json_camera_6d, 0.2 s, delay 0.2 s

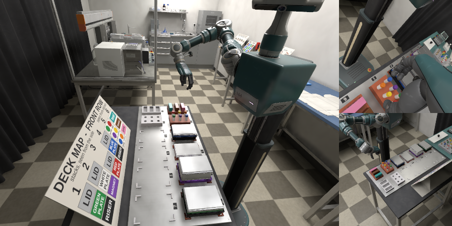R 102 -171 1000, -3 86 51, 52 45 -73, 49, tips 15 15 124, 24 79 125, 6 79 125, -10 40 66, -22 39 60. Base. Camera 613, 5 -83 -55
{"arm": {"position": [0.102, -0.171, 1.000], "rotation": [0.853, -0.245, 0.460, 0.521, 0.450, -0.725], "gripper": 0.049, "thumb": [0.015, 0.015, 0.124], "index": [0.024, 0.079, 0.125], "middle": [0.006, 0.079, 0.125], "ring": [-0.010, 0.040, 0.066], "little": [-0.022, 0.039, 0.060]}, "base": [0.000, 0.000, 0.000]}

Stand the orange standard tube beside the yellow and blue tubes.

{"done": true}
